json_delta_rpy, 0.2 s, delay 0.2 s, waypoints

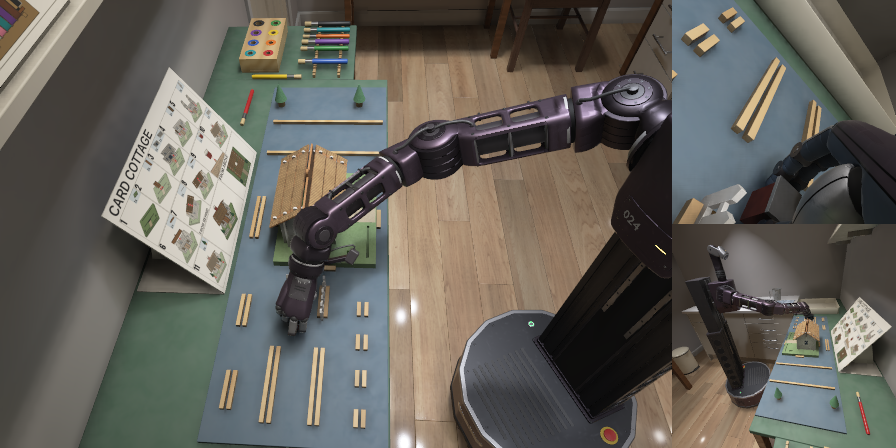R 663 -176 37, 15 -10 -98, 57 82 0, 19, tips 12 23 104, 21 54 106, 5 56 105, -8 34 53, -18 33 48. Base. Camera 709 241 877, -18 -58 -80, -93 36 -5

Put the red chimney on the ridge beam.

{"arm": {"position": {"x": -0.8, "y": -0.1, "z": 17.4}, "grip": 0.06, "thumb": {"thumb_x": 2.1, "thumb_y": 15.1, "thumb_z": -4.4}, "index": {"index_x": -2.3, "index_y": -10.0, "index_z": -3.4}, "middle": {"middle_x": -0.3, "middle_y": -6.0, "middle_z": -2.0}, "ring": {"ring_x": 0.0, "ring_y": 0.0, "ring_z": -2.0}, "little": {"little_x": 0.3, "little_y": 0.0, "little_z": -2.7}}, "base": {"forward": 0.1, "left": 0.5, "turn_left": 0.0}}
